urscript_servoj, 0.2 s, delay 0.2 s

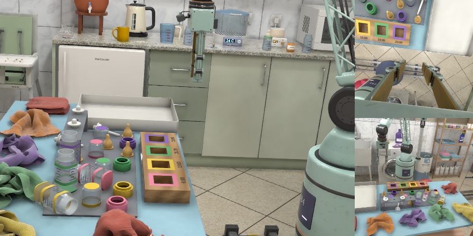R joints 38 15 118 -2 47 -37, 487 -362 266, -2 -1 -100, 0 -100 1, 62. Torso joints 29. Base. Camera 732 1453 683, -10 -95 -31, -99 8 8
servoj([0.6575, 0.2625, 2.0614, -0.0301, 0.8265, -0.6403])
rq_move(165)
set_torso([0.029])
set_base([0.000, 0.000, 0.0000])

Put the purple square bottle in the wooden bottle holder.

servoj([0.5108, 0.3165, 2.0130, 0.0034, 0.8148, -0.5177])
set_base([0.000, 0.000, -0.0002])
